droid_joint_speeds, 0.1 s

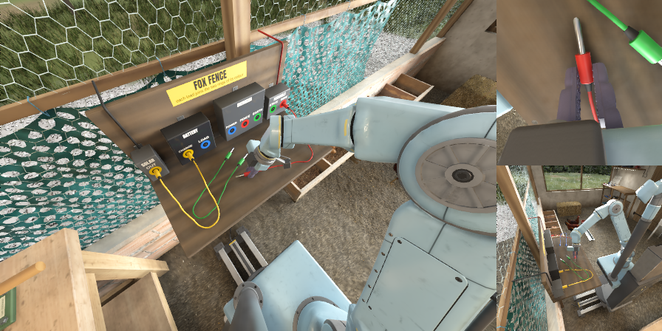R joints -48 28 26 109 4 54 -116, 160 462 16, -40 15 -90, 34 94 0, 13. Torso joints 433. Camera -18 240 507, 33 43 -84, 80 -60 0

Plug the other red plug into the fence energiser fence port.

[0.00, -0.04, 0.00, -0.07, -0.05, 0.12, 0.00, 1.00, 0.001]
